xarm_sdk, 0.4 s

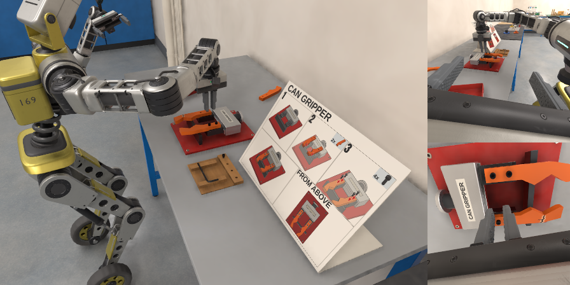R 467 -284 107, 0 -1 -100, -100 5 0, 15. L 316 222 273, 8 -99 -7, -96 -6 -26, 110. Base. Camera -14 -1098 657, 42 68 -60, 85 -52 0
right.set_servo_cartesian([467.1, -284.1, 106.8, -179.8, -0.3, -92.8])
right.set_gripper_position(119)
left.set_servo_cartesian([316.1, 221.8, 273.1, -105.2, -74.6, -160.7])
left.set_gripper_position(850)
base.move(0.0, 0.0, 0.0)

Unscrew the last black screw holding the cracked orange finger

right.set_servo_cartesian([479.0, -245.5, 85.0, -179.8, -0.1, -120.2])
left.set_servo_cartesian([316.1, 221.9, 273.1, -105.1, -74.6, -160.7])
base.move(-0.1, 0.0, 0.0)
